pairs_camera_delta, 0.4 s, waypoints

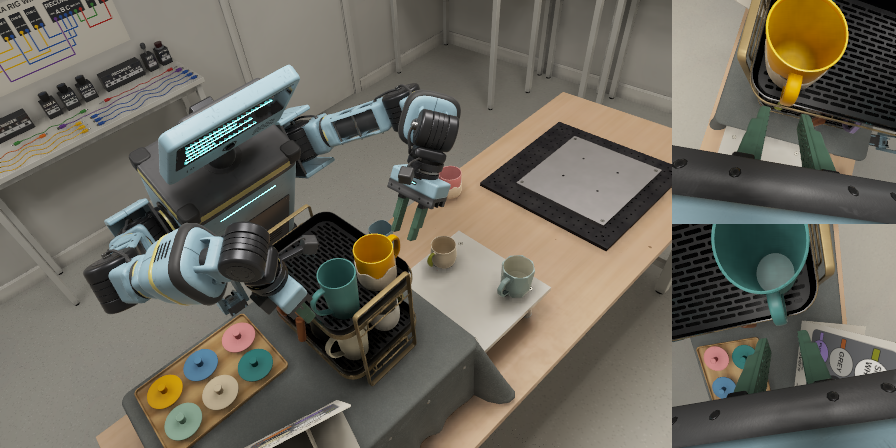R -63 154 903, 35 54 77, 66 44 -61, 31. L 139 12 1016, -22 89 39, -68 -43 59, 32. Base. Camera 1237, -16 -70 -69

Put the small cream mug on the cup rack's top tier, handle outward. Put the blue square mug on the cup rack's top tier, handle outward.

R: position x=-19 y=-58 z=-6 rotation rx=-0.1 ry=+0.0 rz=+0.0 | L: position x=+19 y=-29 z=-5 rotation rx=-3.0 ry=-12.7 rz=-12.6 | base forward=+0 left=+0 turn_left=+0.0
